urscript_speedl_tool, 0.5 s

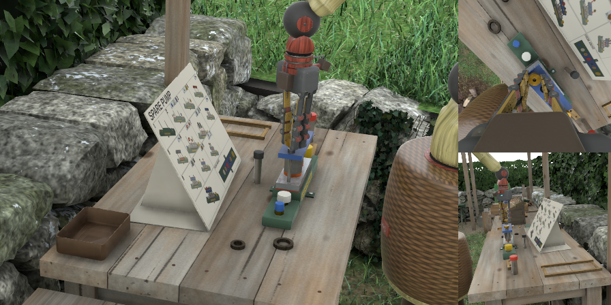R 177 629 1655, 1 100 1, -64 0 77, 28. Base. Camera 804, 2 38 93, 100 -5 0

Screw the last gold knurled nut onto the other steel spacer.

speedl(in_tool([0.000, 0.000, 0.000, -0.01, 0.01, 2.02]), a=5)
rq_move(255)
set_base([0.000, 0.000, 0.000])
